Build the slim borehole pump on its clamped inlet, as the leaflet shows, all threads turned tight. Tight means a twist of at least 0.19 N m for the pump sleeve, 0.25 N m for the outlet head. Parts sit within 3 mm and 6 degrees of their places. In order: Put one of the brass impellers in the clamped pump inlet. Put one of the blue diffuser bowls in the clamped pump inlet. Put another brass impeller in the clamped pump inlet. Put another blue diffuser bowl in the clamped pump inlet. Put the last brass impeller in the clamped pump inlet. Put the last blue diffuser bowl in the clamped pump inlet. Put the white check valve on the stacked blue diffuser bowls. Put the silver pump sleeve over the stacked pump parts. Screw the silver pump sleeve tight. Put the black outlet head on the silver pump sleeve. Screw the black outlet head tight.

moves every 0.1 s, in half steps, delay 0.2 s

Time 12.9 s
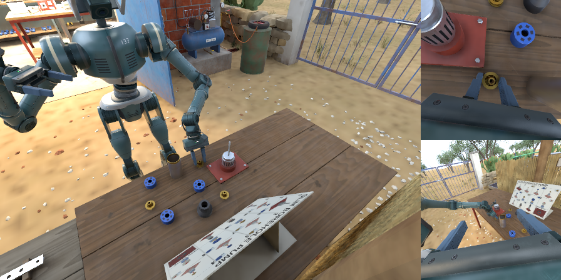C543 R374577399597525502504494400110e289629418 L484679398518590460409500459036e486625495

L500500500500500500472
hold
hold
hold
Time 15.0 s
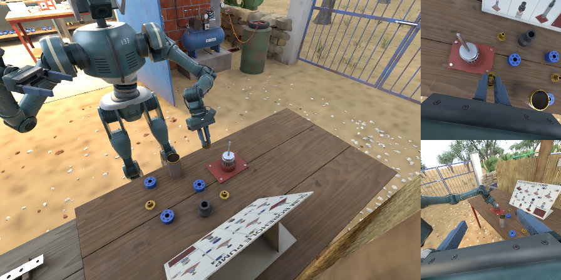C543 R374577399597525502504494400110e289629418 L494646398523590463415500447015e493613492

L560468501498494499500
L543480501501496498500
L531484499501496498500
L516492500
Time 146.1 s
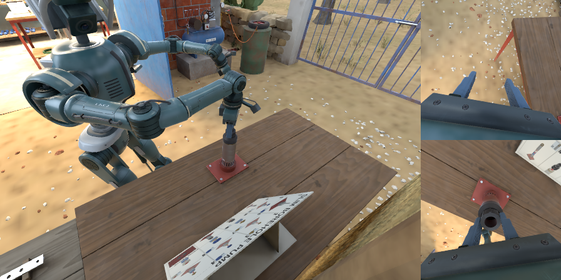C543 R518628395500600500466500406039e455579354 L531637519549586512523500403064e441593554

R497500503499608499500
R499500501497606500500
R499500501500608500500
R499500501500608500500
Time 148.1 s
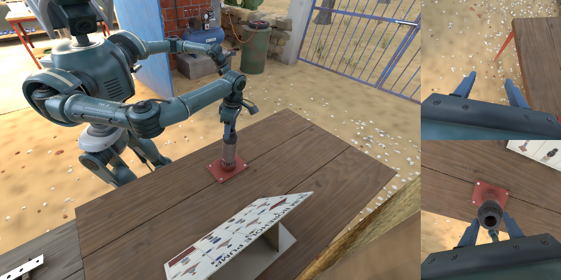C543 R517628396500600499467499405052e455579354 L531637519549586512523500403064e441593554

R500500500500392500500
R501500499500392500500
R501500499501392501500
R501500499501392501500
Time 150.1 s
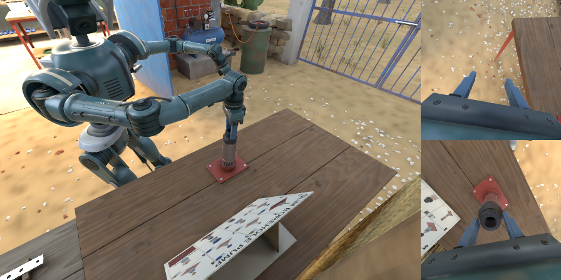C543 R518628396500600500476500597052e455578355 L531637519549586512523500403064e441593554

R500500500500522500482
R500500500500548500500
R500500500500576500500
R500500500500596500500
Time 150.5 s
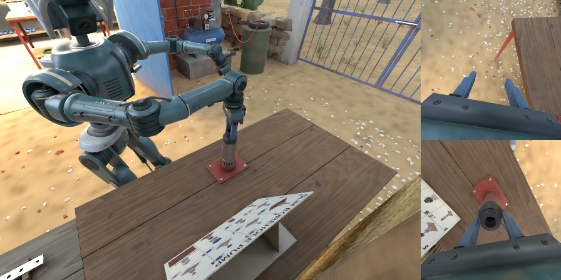C543 R518628395500600500484500599046e455578355 L531637519549586512523500403064e441593554

R499500499500604500500
R499500499499606499500
R499500499499608499492
R499500499499610499500
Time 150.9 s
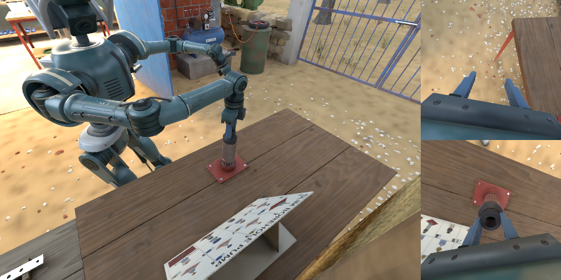C543 R518628395500600500550500586040e455578355 L531637519549586512523500403064e441593554

R499500499500610500500
R497500500500608500500
R497500500499606499500
R497500500499606499500
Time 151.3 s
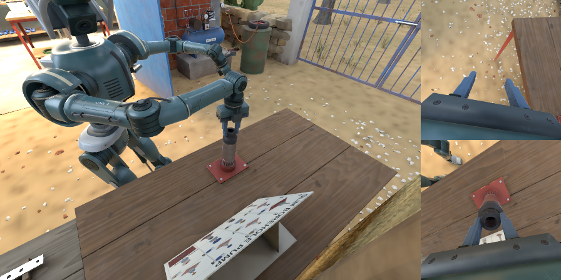C543 R518628395500600500597500524040e455578354 L531637519549586512523500403064e441593554

R497500500499608499500
R497500500499608499500
R497500500499608499500
R497500500499608499500
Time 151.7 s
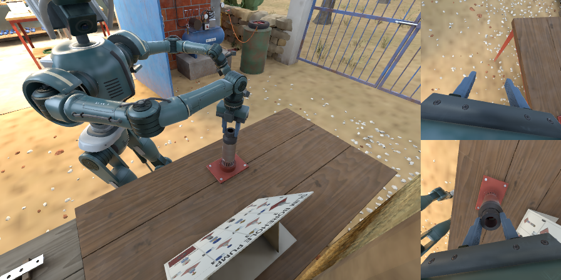C543 R518628395499600500586500448040e455578354 L531637519549586512523500403064e441593554

R496500501499608499500
R496500501499608499500
R496500501499608499500
R496500501499608499500e501510501 Le501500499
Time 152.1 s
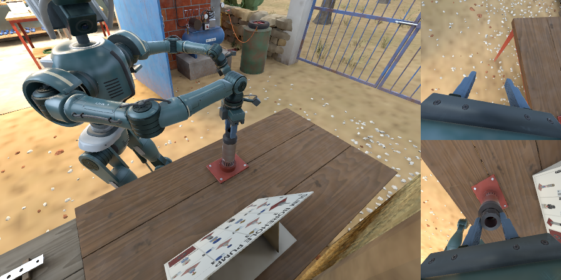C543 R518629395500600500524500403040e455578354 L531637519549586512523500403064e441593554

R497500503497608500500
R497500503497608500500
R497500503497608500500
R497500503499608501500
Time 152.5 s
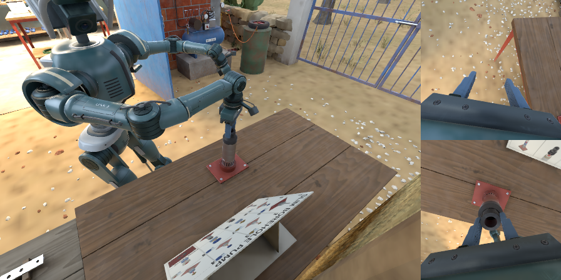C543 R518629396500600500448500415040e455580354 L531637519549586512523500403064e441593554

R499500501500606500500
R499500501500606500500
R499500501500608500500
R499500501500604500500
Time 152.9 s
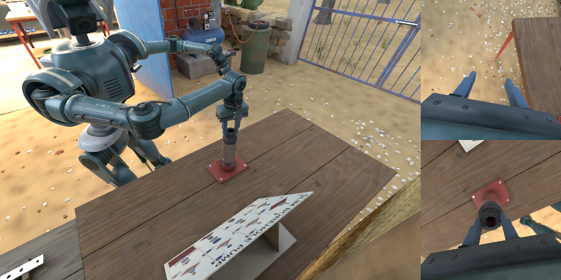C543 R518629396500600500403500476040e455580354 L531637519549586512523500403064e441593554

R499500501500586500500
R499500501500560500513
R499500501500512500500
R499500501500466500500
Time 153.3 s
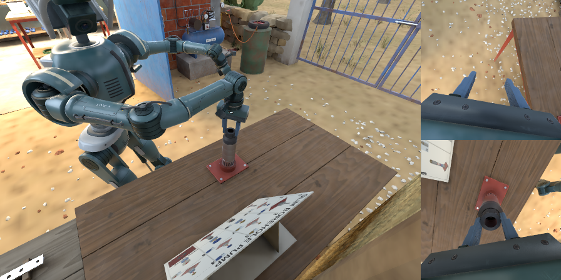C543 R518629396500600500410500543040e455581355 L531637519549586512523500403064e441593554

R499500501500428500500
R500500500500406500500
R499500499500396500500
R499500499500394500500
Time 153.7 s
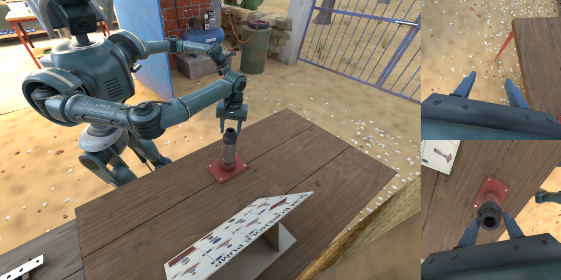C543 R518629396500600500401500514053e455581355 L531637519549586512523500403064e441593554

R497500500501394501500
R499500499501394501500
R500500497500394500500
R500500497500394500500
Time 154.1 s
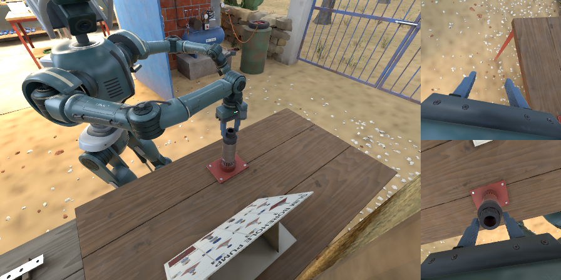C543 R517629396500600500419500441053e455580354 L531637519549586512523500403064e441593554

R499500499500394500500
R499500499500394500500
R501500499500394500500
R501500499500394503500
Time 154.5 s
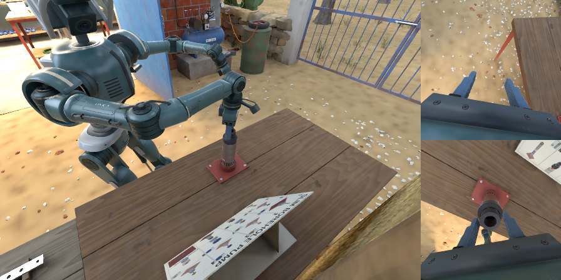C543 R517629395500600500484500401053e455580354 L531637519549586512523500403064e441593554

R501500499500394503500
R501500499500394500500
R501500499500394500500
R501500499501394501500
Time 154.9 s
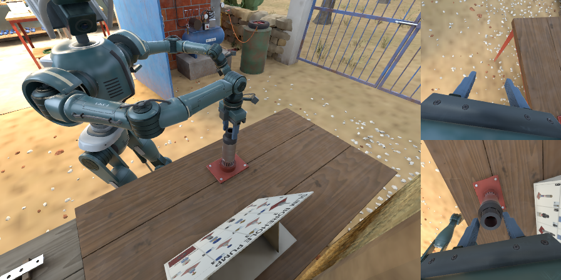C543 R517629395500600499558500418053e455579354 L531637519549586512523500403064e441593554

R501500501501394501500
R501500501500394500500
R503500500500394500500
R503500500501394501500
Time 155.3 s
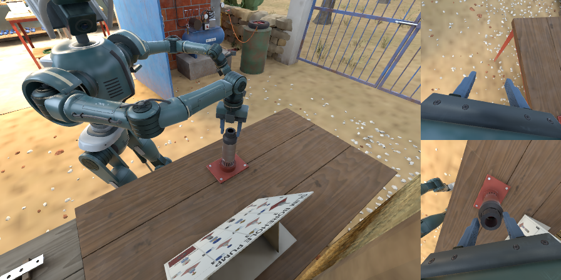C543 R518629395500600500598500482053e455579354 L531637519549586512523500403064e441593554

R501500501501394501500
R501500501500394500500
R501500501500394500500
R500500500500394503500
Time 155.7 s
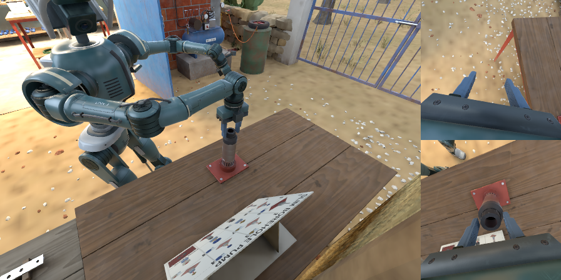C543 R518629395500600500583500556053e455578354 L531637519549586512523500403064e441593554

R499500501500392503500
R500500503500398500500
R500500503500416500500
R500500500500438500500
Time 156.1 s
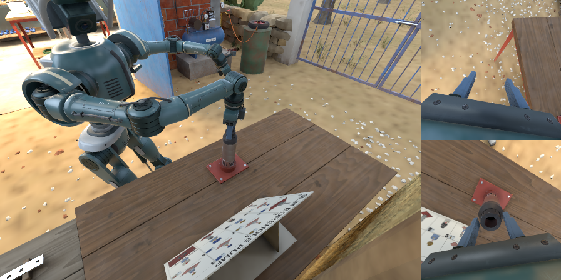C543 R518629395500600499519501598053e455578355 L531637519549586512523500403064e441593554

R500500500500466500500
hold
hold
R500500500500524500476
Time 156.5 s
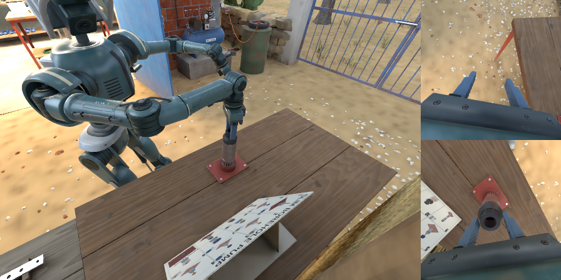C543 R518629396500600499481501598053e455578355 L531637519549586512523500403064e441593554

R500500500500548500500
R501500499500576500500
R500500497500596500500
R499500499500606500500
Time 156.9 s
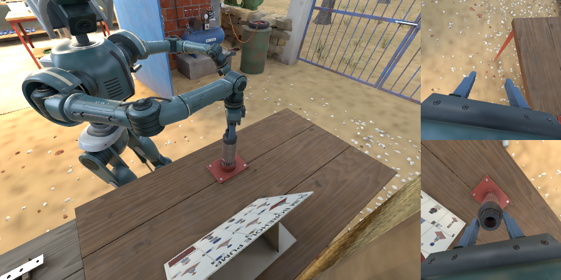C543 R518629396500600499505501600053e455578355 L531637519549586512523500403064e441593554

R499500499500608500500
R499500499499608499500
R499500499499610499500
R499500499500610497500
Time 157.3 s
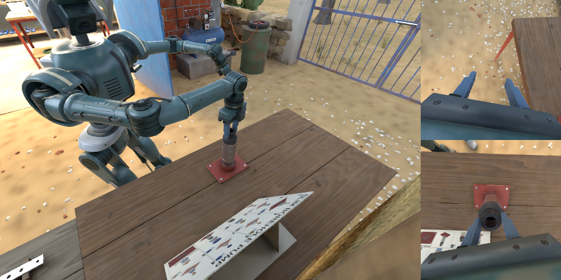C543 R518629395499600500573501568039e455578355 L531637519549586512523500403064e441593554

R499500499501610499500
R497500500500610500500
R496500499500610500500
R496500499500610500500
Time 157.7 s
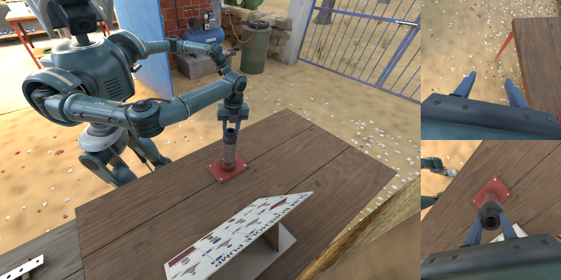C543 R518629395500600500600500495037e455578354 L531637519549586512523500403064e441593554

R497500500500608500500
R497500500499608499500
R496500501499610499500
R496500501499610499500
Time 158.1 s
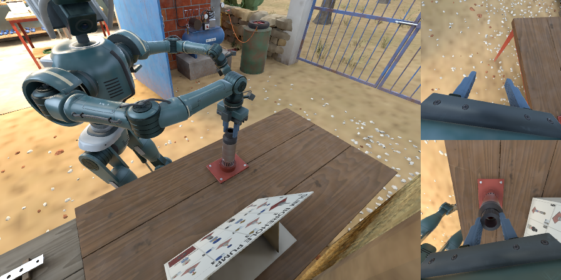C543 R518629395500600500566500425037e455579354 L531637519549586512523500403064e441593554

R496500501499608499500
R496500501497608500500
R496500501497606500500
R496500501497592500500
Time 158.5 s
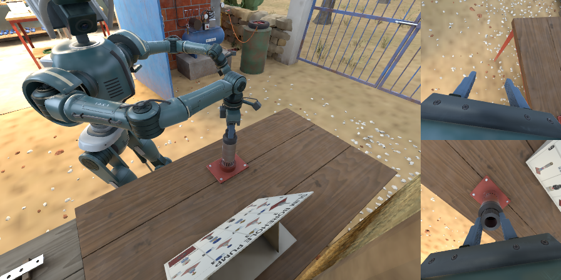C543 R518629395500600500492500400037e455579354 L531637519549586512523500403064e441593554

R496500501499578501500
R497500503499570501500
R497500503499568501500
R497502503499568501500e501510504 Le500498500
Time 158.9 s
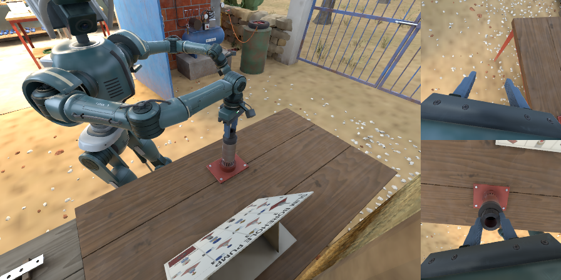C543 R518629396500600500434500425037e455579354 L531637519549586512523500403064e441593554

R497502503499562501500
R497502503499540501500
hold
hold
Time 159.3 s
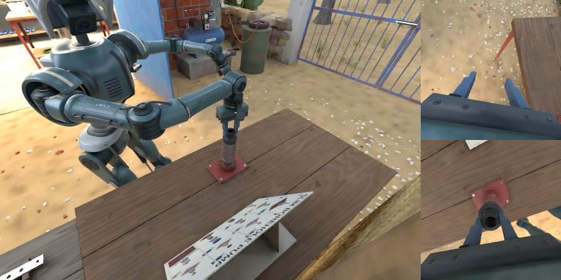C543 R518629396500600500407500463037e455580354 L531637519549586512523500403064e441593554

hold
R497500503499506501500
R497500503499516501500
R497502503499536501500
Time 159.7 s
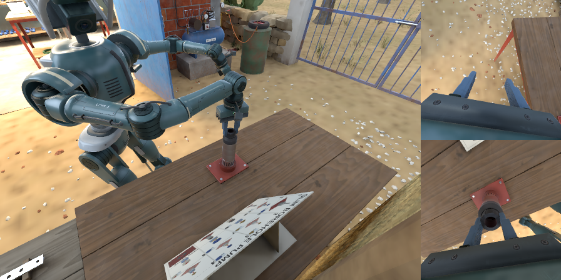C543 R518629396500600500406500466037e455580354 L531637519549586512523500403064e441593554

R497502503499556501500
R497502503499566501500
R497502503499568501500
R499502501497568500500
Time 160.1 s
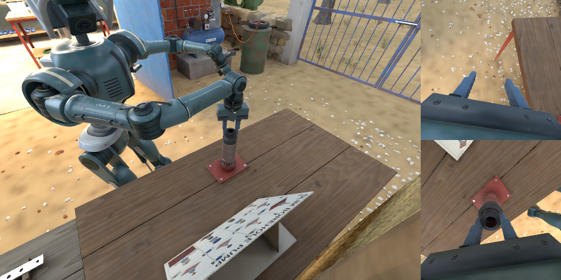C543 R518629396500600500400500497037e455581354 L531637519549586512523500403064e441593554

R499502501497562500500
R499502501500540500500
hold
hold
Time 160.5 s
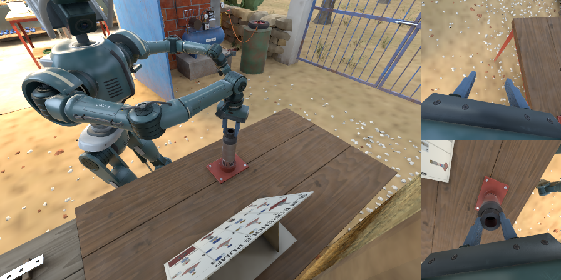C543 R518629396500600500409500542037e455581355 L531637519549586512523500403064e441593554

hold
R497502503500478500515
R497502503500452500500
R499500501500426500500
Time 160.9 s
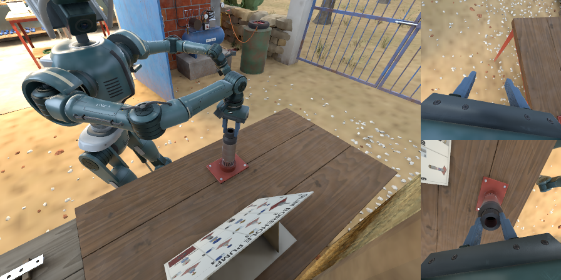C543 R518629396500600500410500543037e455581355 L531637519549586512523500403064e441593554

R500498500501406501500
R500498500501396501500
R497500500500396500500
R497500500500396500500
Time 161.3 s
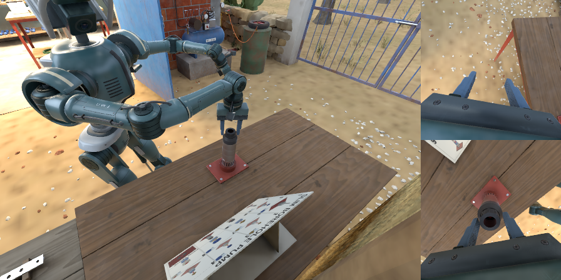C543 R518629396500600500401500487052e455581355 L531637519549586512523500403064e441593554

R499500499500394500500
R500500497501396501500
R500500497501400501500
R500500497500416500500
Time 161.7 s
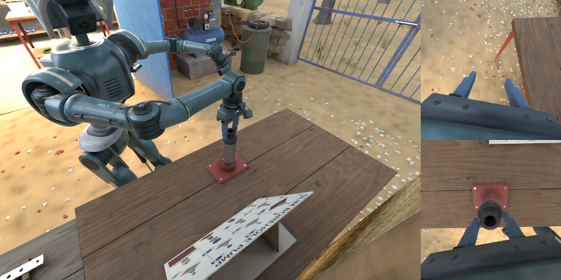C543 R517629396500600500438500422052e455580354 L531637519549586512523500403064e441593554

R500500500500438500500
R500500500500468500500
R500500500500490500500
hold
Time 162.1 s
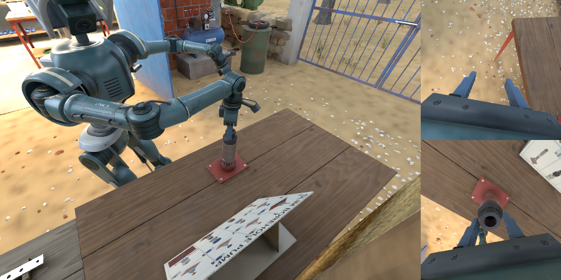C543 R517629395500600500487500401052e455580354 L531637519549586512523500403064e441593554

hold
R500500500500520500477
R500500500500542500500
R500500503500558500500
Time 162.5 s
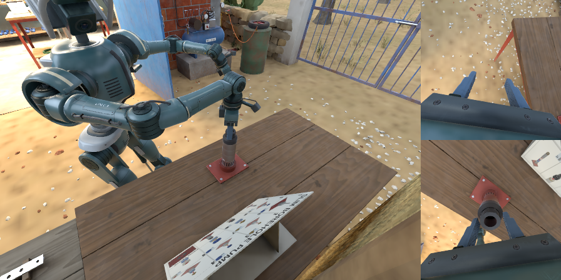C543 R517629395500600500488500401052e455580354 L531637519549586512523500403064e441593554

R500500503500564500500
R500500500499566499500
R499502501497568500500
R499502501499568501500
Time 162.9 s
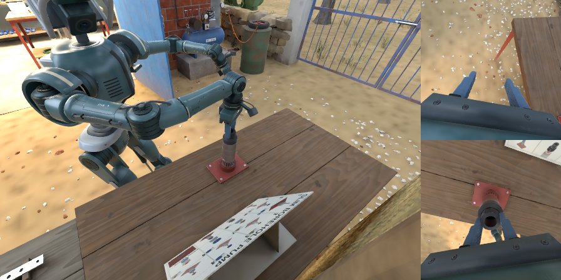C543 R517629396500600500448500415037e455580354 L531637519549586512523500403064e441593554

R500502500499564501500
R499502501499540501490
R497500500499516501500
hold
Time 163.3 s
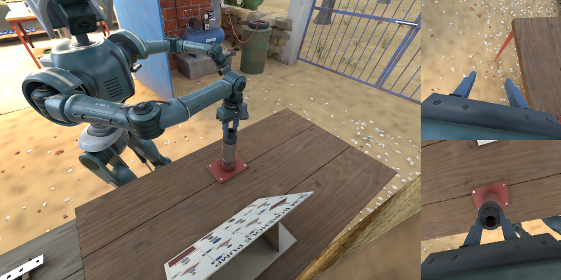C543 R518629396500600500415500447037e455580354 L531637519549586512523500403064e441593554

hold
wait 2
R497500500499504501500
R497500500499512501500
R497502500499532501500
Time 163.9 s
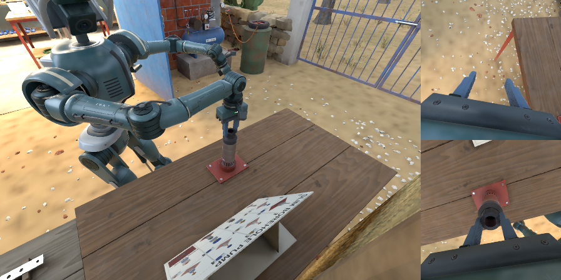C543 R518629396500600500413500450037e455580354 L531637519549586512523500403064e441593554

R500502500499554501500
R500502500499566501500
R500502500499568499500
R499502499499568499500
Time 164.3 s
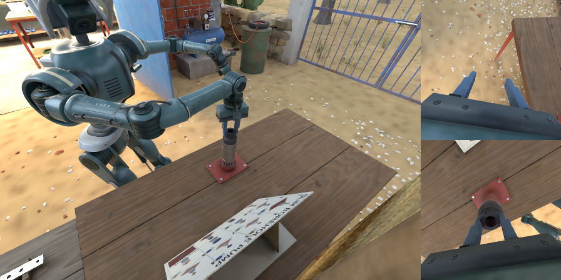C543 R518629396500600500403500477037e455580355 L531637519549586512523500403064e441593554

R499502499500564500500
R497502500499540501500
hold
R497502500500502500500
